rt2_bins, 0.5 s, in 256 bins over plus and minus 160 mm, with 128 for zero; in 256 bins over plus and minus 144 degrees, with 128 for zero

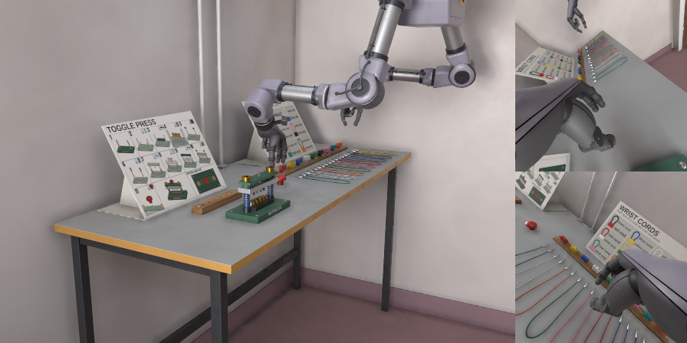R 352 -299 182, -4 13 -99, 96 26 0, 13, tips 15 27 125, 22 67 126, 5 43 74, -11 40 66, -27 38 59. L 396 264 123, -1 0 -100, -9 100 0, 53, tips 15 -13 124, 24 -81 125, 5 -81 125, -11 -40 66, -27 -37 59. Base. Camera -412 1809 496, 48 -85 -23, -87 -49 0

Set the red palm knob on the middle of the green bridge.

0 128 128 128 128 128 128 219 128 128 128 128 128 128 128 128 128 128 128 128 128 128 128 165 46 91 128 128 143 113 128 128 128 128 128 128 128 128 128 128 128 128 128 128 128 128 128 128
